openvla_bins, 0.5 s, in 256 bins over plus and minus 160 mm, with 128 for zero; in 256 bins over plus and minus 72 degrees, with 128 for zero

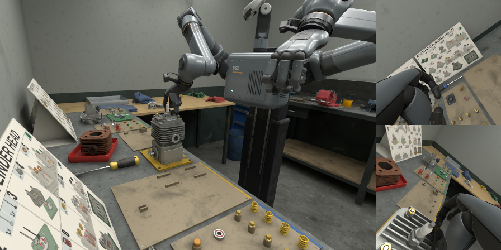R -65 -46 831, -5 95 31, -49 -29 82, 0, tips 17 35 107, 25 56 109, 6 45 64, -14 43 56. L 201 -64 441, -3 96 29, 77 -16 62, 6, tips 17 -30 108, 25 -62 109, 6 -44 75, -13 -40 66. Base. Camera 379, 4 -95 -29

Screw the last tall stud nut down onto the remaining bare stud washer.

123 126 128 132 26 95 20 127 120 129 129 137 130 128 128 129 128 127 129 128 128 128 128 128 128 16 128 128 128 128 128 128 128 128 128 128 128 128 128 128 128
